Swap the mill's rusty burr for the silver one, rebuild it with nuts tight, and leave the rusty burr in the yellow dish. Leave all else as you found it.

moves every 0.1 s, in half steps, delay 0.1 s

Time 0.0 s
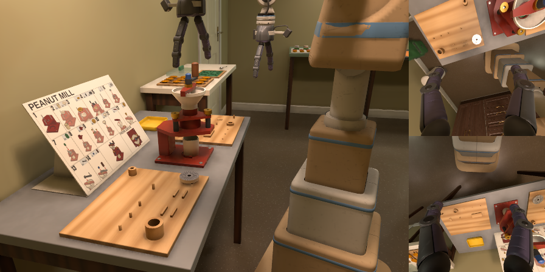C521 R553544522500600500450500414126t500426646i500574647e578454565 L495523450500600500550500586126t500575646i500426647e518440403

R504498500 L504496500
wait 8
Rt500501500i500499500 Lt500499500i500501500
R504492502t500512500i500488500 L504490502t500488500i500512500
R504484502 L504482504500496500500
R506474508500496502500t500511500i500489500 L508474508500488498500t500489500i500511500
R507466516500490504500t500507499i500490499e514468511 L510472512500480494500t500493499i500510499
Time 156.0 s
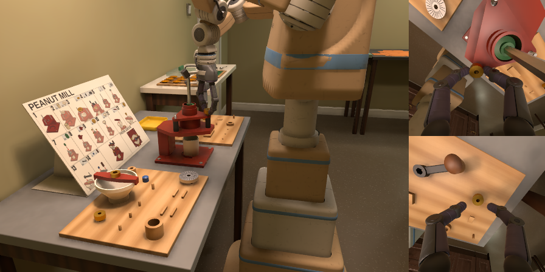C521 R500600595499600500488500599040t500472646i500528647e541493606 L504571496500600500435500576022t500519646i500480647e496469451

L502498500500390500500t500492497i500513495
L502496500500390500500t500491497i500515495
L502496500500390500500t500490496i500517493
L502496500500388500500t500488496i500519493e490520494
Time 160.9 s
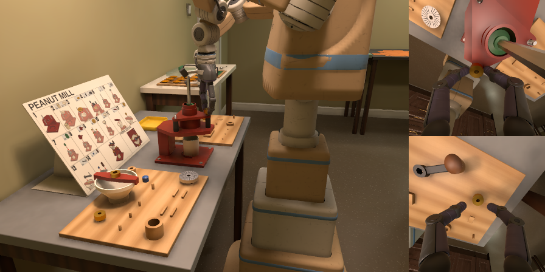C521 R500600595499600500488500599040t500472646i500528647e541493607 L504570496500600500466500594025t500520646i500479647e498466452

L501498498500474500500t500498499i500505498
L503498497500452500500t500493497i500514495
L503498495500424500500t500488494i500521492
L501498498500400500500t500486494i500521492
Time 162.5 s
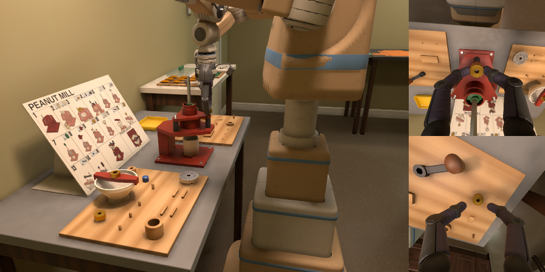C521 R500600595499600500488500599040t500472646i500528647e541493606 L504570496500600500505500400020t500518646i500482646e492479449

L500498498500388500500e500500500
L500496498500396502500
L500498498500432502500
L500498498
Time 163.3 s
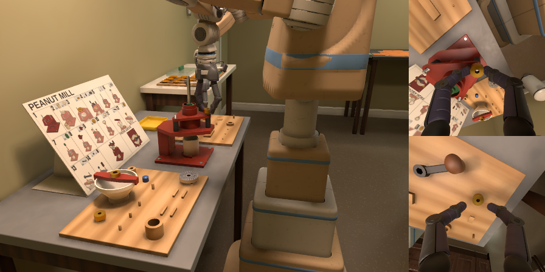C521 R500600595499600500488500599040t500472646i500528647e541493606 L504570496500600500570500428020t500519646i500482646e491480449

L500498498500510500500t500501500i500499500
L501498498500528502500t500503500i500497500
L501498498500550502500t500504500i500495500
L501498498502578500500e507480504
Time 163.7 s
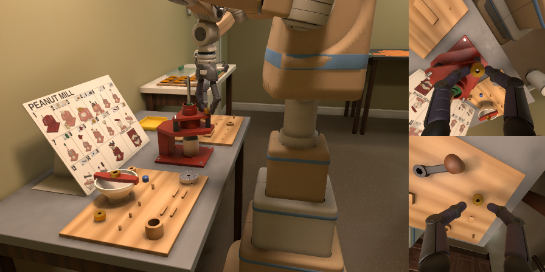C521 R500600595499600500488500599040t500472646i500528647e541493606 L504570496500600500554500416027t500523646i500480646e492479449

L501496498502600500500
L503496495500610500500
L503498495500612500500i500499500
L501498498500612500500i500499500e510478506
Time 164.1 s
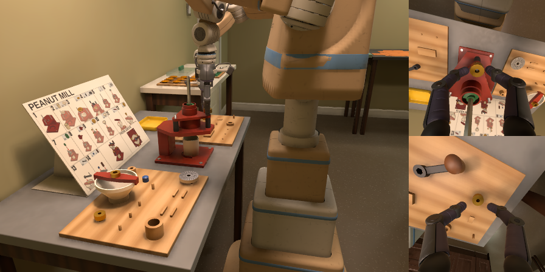C521 R500600595499600500488500599040t500472646i500528647e541493606 L504570496500600500479500402031t500525646i500477646e493474450

L501498498500612500500i500499500
L501498498500612502500i500499500
L501498498500610500500e515476509
L501496498500612500500
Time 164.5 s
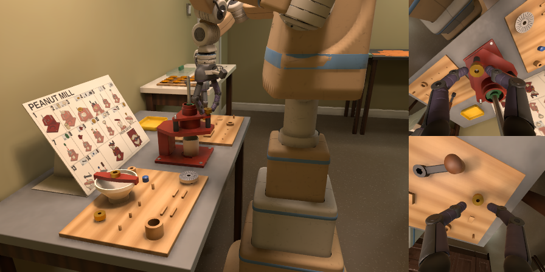C521 R500600595499600500488500599040t500472646i500528647e541493606 L504571496500600500414500450032t500524646i500476646e496469451

L501496498502612500500
L503498497502612500500e505492503
L501498496500612502500e503498503
L500498498500612502500e500502502
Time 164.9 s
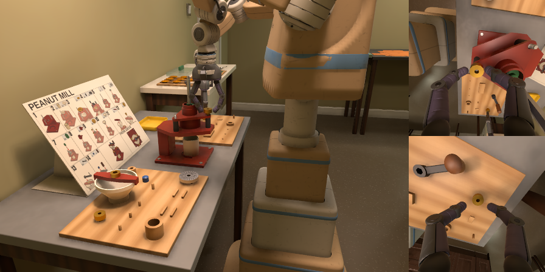C521 R500600595499600500488500599040t500472646i500528647e541493606 L504570496500600500404500529030t500523646i500476646e498466452

L500498500500614500500t500503500
L502498500500612500500e500502502
L501496498500606500500t500501500e498504499
L501498496500564500500
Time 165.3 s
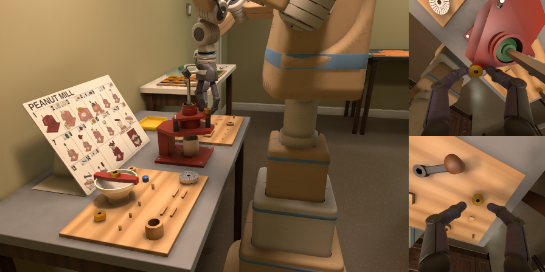C521 R500600595499600500488500599040t500472646i500528647e541493606 L504570496500600500457500590033t500526646i500476646e498466452

hold
L503498497500504500500
hold
hold
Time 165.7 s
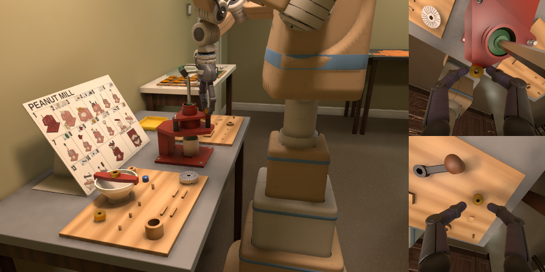C521 R500600595499600500488500599040t500472646i500528647e541493607 L504570496500600500466500594033t500526646i500476646e498466453

Lt500495500i500505500
L501496498502498500500
Lt500495500
L501498498500494502500t500495500i500499500
L501498498500474502500t500499499i500502499
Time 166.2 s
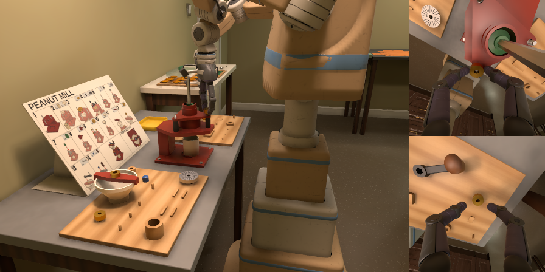C521 R500600595499600500488500599040t500472646i500528647e541493607 L504570496500600500465500594026t500521646i500479647e498466452

L501498498500450500500t500494498i500510497
L501498498500422498500t500490496i500519494
L501498498500400500500t500487495i500522492
L501498498500392500500
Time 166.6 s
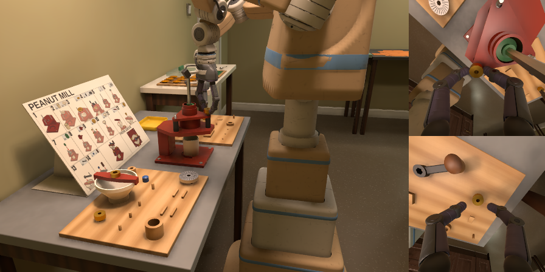C521 R500600595499600500488500599040t500472646i500528647e541493607 L504570496500600500428500570021t500518645i500481646e496470451

L502496500500386500500t500487495i500521492
L502496500500388500500
L502498500500388500500e491520496
L502498500500388500500
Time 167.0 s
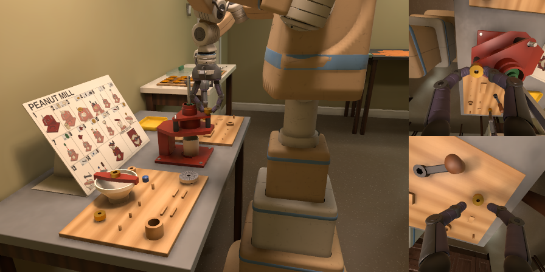C521 R500600595499600500488500599040t500472646i500528647e541493607 L504570496500600500400500494020t500518645i500481646e493475450

L502496500500388500500
L500496500500388500500
L500498500500386500500e498506499
L500498500500388500500
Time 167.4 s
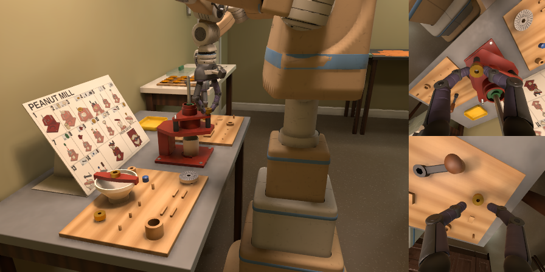C521 R500600595499600500488500599040t500472646i500528647e541493606 L504570496500600500437500422020t500518645i500481646e492478449

L500496500500388502500e503496503
L500496498500388502500e503496503
L500496498500388500500e500494498
L500498498502388500500e500498498
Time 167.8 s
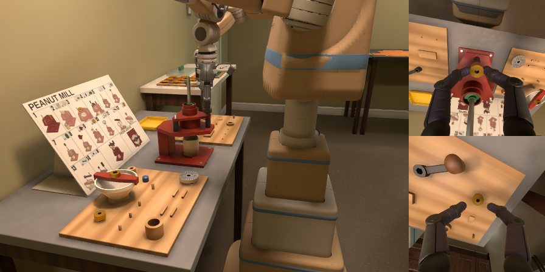C521 R500600595499600500488500599040t500472646i500528647e541493606 L504570496500600500516500401020t500519645i500482646e492478449

L500498498500396500500
L500496498500432500500
hold
L500498498500496502500
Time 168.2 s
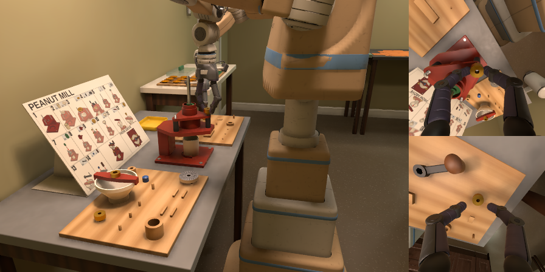C521 R500600595499600500488500599040t500472646i500528647e541493606 L504570496501600500569500428020t500519646i500482646e491479449

hold
hold
L500498498500504500500t500489497i500514495
L500498498500508500500t500496499i500505499
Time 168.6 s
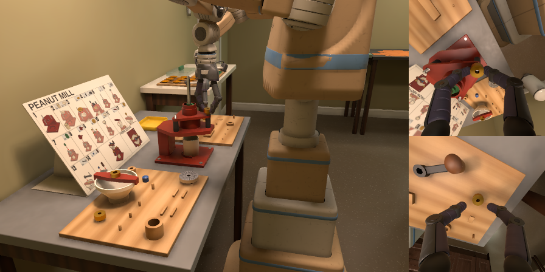C521 R500600595499600500488500599040t500472646i500528647e541493606 L504570496500600500569500428020t500519646i500482646e491479449

L500498498502528500500t500501500i500499500
L501498498502550501500t500503500i500497500
L501498496500580502500t500504500i500496500
L501498498500602502500e510476508
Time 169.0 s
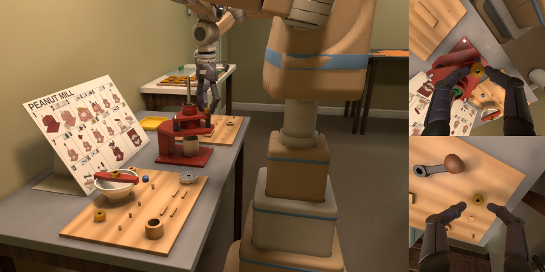C521 R500600595499600500488500599040t500472646i500528647e541493606 L504570496500600500541500409027t500523646i500480646e492478449

L503498497500614500500i500498500
L503496497500612500500i500498500
L501496498500614500500i500498500
L501498498500614500500i500498500e512476507
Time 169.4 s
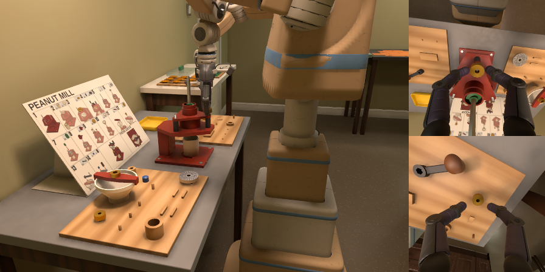C521 R500600595499600500488500599040t500472646i500528647e541493606 L504570496500600500470500405031t500525646i500477646e494473450

L501498498500614500500
L501498498500612500500
L501498498500610500500e515478509
L501496498502612500500
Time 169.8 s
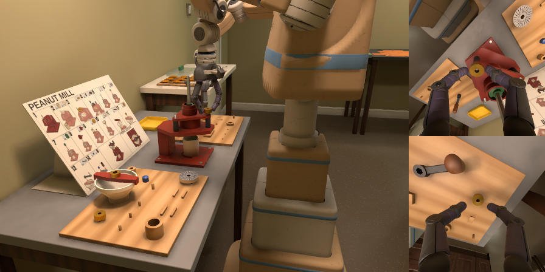C521 R500600595499600500488500599040t500472646i500528647e541493606 L504570496500600500409500459032t500525646i500476646e497468452

L503496497502612500500e507490504
L503498495500612502500e503498503
L501498498500614502500t500501500e498504500
L500498498500612500500t500502500
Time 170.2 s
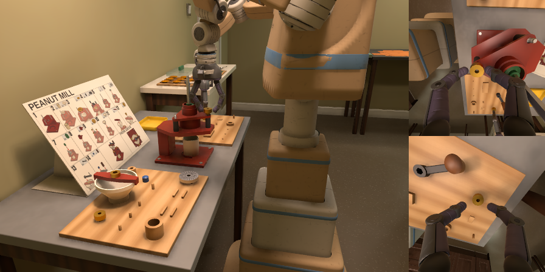C521 R500600595499600500488500599040t500472646i500528647e541493606 L504570496500600500409500541032t500524646i500476646e498466452

L500498498500610500500t500501500e500502502
L501498498500604500500e498504500
L503498497500564500500
L503496497502524500500
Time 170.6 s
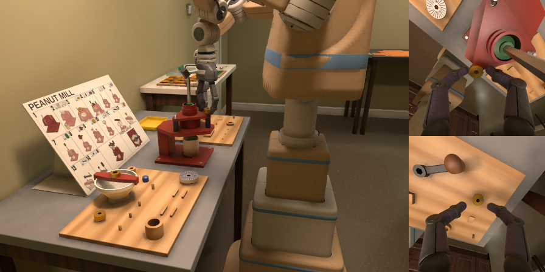C521 R500600595499600500488500599040t500472646i500528647e541493606 L504570496500600500462500592033t500525646i500476646e498466453

hold
hold
Lt500495500i500505500
hold
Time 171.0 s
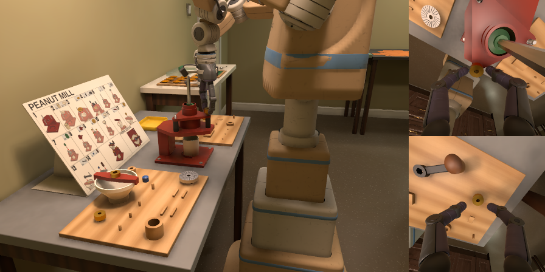C521 R500600595499600500488500599040t500472646i500528647e541493606 L504570496500600500466500594033t500525646i500476646e498466452

L501498498500498502500t500495500
L501498498500494502500t500495500i500499500
L501498498500474500500t500497499i500504499
L501498498500450500500t500493497i500513496
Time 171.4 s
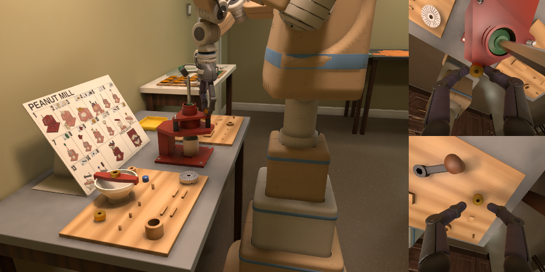C521 R500600595499600500488500599040t500472646i500528647e541493606 L504570496500600500462499592026t500520646i500478647e498466452

L501498496500424500500t500488495i500521492
L501498498500402500500t500487495i500522491
L501498498500388500500t500487495
L502498500500386500500i500521492
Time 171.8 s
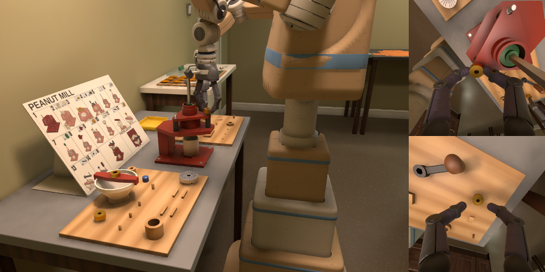C521 R500600595499600500488500599040t500472646i500528647e541493606 L504570496500600500416500554021t500518645i500481646e495471451

L502498500500386500500
L502496500500388500500e491522496
L502496500502386500500
L500498500502388500500
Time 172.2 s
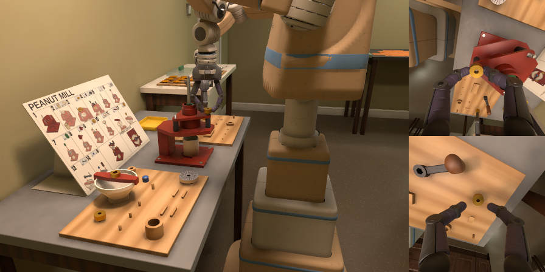C521 R500600595499600500488500599040t500472646i500528647e541493606 L504570496500600500403500474021t500518645i500481646e493476449

L500498500500386500500e493520498
L500498500500386500500e500502502
L500498500500388500500
L500496500500388500500e500498500
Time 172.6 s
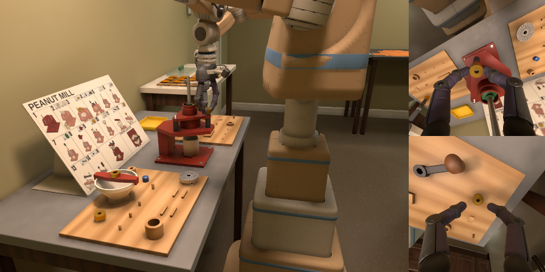C521 R500600595499600500488500599040t500472646i500528647e541493606 L504570496500600500455500411020t500518645i500481646e492479449

L500496498500388500500e500498500
L500498498500388500500e500500500
L500498498502386500500e500500498
L500496498500396502500
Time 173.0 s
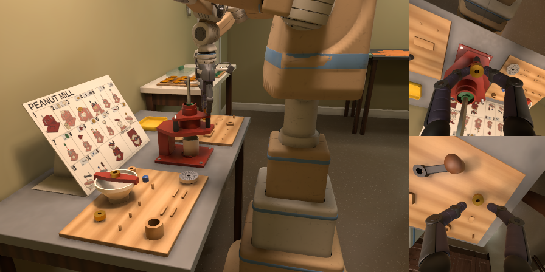C521 R500600595499600500488500599040t500472646i500528647e541493606 L504570496501600500535500406020t500519645i500482646e492478449

L500498498500432502500
L500498498
hold
hold
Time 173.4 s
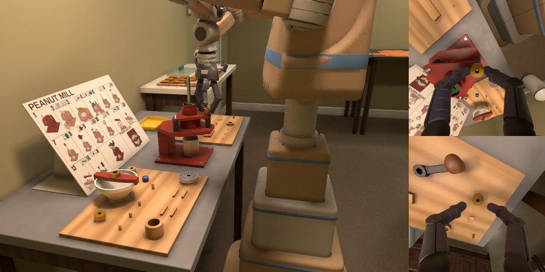C521 R500600595499600500488500599040t500472646i500528647e541493606 L504570496500600500569500428020t500519645i500482646e491479449

L500498498500502500500t500493498i500510497
L500498498500508500500t500501500i500501500
L500498498500528500500t500502500i500498500
L501498498500550500500t500504500i500496500
L501498498500578502500
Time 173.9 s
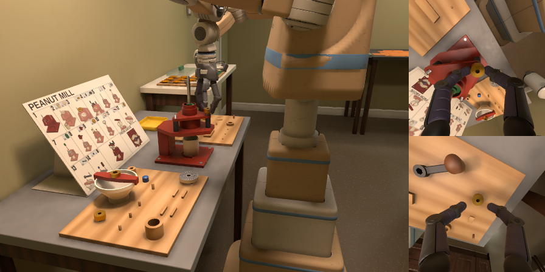C521 R500600595499600500488500599040t500472646i500528647e541493606 L504570496500600500559500419025t500522646i500481646e492479449

L501498498502602501500i500497500e510476506
L503498497500610500500i500498500
L503496497500614500500i500498500
L501496498500612500500i500498500
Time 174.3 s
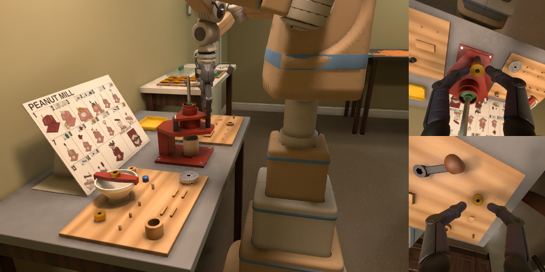C521 R500600595499600500488500599040t500472646i500528647e541493607 L504570496500600500490500400030t500524646i500478646e494474450

L501498496500614500500t500501500e512476507
L501498496500614500500
L503496497500612500500
L501498498500614500500
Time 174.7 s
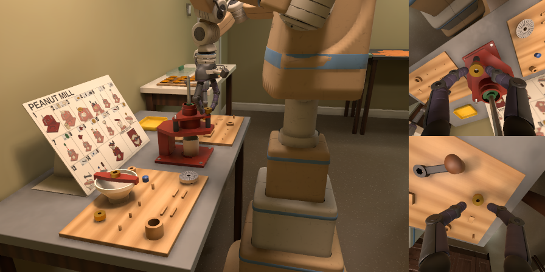C521 R500600595499600500488500599040t500472646i500528647e541493606 L504570496500600500414500449033t500525646i500476646e496469451

L501498498500614500500e517478510
L501498498500614500500e510488506
L501496498502612500500
L501496498502612500500e498504500
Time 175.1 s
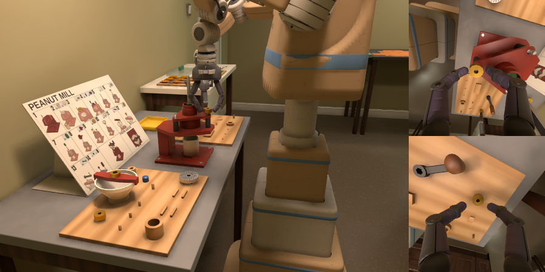C521 R500600595499600500488500599040t500472646i500528647e541493606 L504570496500600500402500520031t500524646i500476646e498465452

L500498498500608502500
L500498498500574500500e498504500
L501498498500542500500e493510498
L503498497500518500500
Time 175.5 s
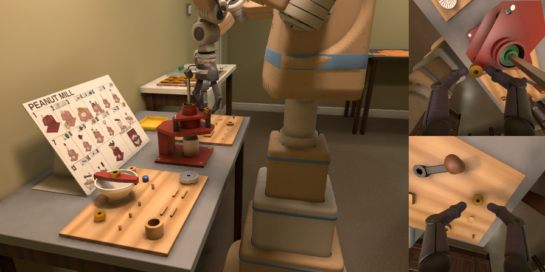C521 R500600595499600500488500599040t500472646i500528647e541493606 L504570496500600500434500575032t500525646i500476646e498466452

hold
hold
hold
Lt500496500i500504500
hold
